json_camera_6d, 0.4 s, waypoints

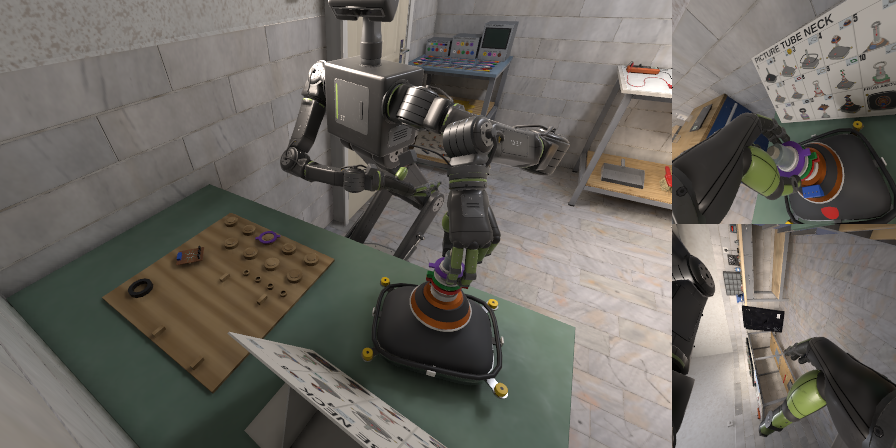R 275 -168 968, 79 -59 16, 61 79 -8, 96, tips 15 -12 123, 21 106 124, 4 106 125, -13 107 122, -28 104 102. L 207 75 564, 2 80 60, 4 -61 79, 50, tips 15 -14 124, 24 -79 125, 6 -79 125, -10 -41 59, -22 -40 53. Base. Camera 650, -3 -78 -62
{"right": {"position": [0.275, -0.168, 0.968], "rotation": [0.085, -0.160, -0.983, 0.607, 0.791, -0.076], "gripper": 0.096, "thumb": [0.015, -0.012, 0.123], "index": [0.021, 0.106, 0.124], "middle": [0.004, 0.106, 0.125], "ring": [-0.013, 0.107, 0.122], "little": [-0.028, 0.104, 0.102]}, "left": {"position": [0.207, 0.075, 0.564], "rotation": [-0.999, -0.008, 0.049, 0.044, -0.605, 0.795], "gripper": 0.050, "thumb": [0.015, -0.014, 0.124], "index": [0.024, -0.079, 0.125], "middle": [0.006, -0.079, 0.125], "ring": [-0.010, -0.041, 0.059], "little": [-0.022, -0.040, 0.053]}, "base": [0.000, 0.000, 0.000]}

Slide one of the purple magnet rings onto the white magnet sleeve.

{"right": {"position": [0.275, -0.168, 0.968], "rotation": [0.084, -0.160, -0.983, 0.608, 0.790, -0.077], "gripper": 0.096, "thumb": [0.015, -0.012, 0.123], "index": [0.021, 0.106, 0.124], "middle": [0.004, 0.106, 0.125], "ring": [-0.013, 0.107, 0.122], "little": [-0.028, 0.104, 0.102]}, "left": {"position": [0.207, 0.084, 0.571], "rotation": [-0.999, -0.008, 0.049, 0.044, -0.605, 0.795], "gripper": 0.036, "thumb": [0.016, -0.020, 0.124], "index": [0.024, -0.075, 0.125], "middle": [0.006, -0.077, 0.125], "ring": [-0.010, -0.041, 0.059], "little": [-0.021, -0.040, 0.053]}, "base": [0.000, 0.000, 0.000]}
